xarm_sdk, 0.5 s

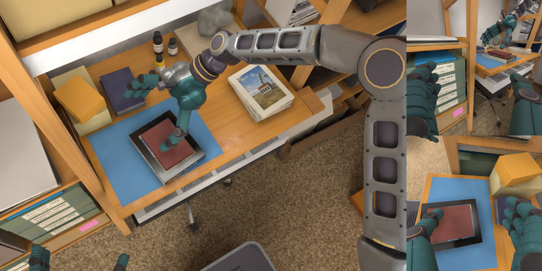R 766 -18 111, 11 65 -75, 99 -2 13, 176, tips 0 -104 232, 37 101 235, 0 100 235, -37 101 235. L 487 354 54, 82 -57 -7, -57 -82 3, 202, tips 0 120 232, 37 -117 234, 0 -117 234, -37 -117 234. Camera 243 171 1173, 33 -26 -91, -51 -86 6
right.set_servo_cartesian([766.1, -18.0, 110.7, 170.4, -40.6, 94.8])
right.set_gripper_position(740)
right.move_thumb(0.0, -103.6, 231.6)
right.move_index(36.8, 100.5, 234.6)
right.move_middle(0.0, 100.2, 234.5)
right.move_ring(-36.8, 100.7, 234.8)
left.set_servo_cartesian([487.1, 353.8, 53.6, 154.3, -85.4, -9.0])
left.set_gripper_position(850)
left.move_thumb(0.0, 119.6, 231.8)
left.move_index(36.8, -116.9, 234.5)
left.move_middle(0.0, -116.9, 234.5)
left.move_ring(-36.8, -116.9, 234.5)

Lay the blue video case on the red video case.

right.set_servo_cartesian([876.3, -4.0, 118.7, 169.9, -40.9, 88.5])
right.move_thumb(0.0, -104.1, 231.9)
right.move_index(36.9, 100.9, 234.5)
right.move_middle(0.0, 99.9, 234.1)
left.set_servo_cartesian([486.7, 353.9, 53.8, 154.9, -85.5, -9.6])
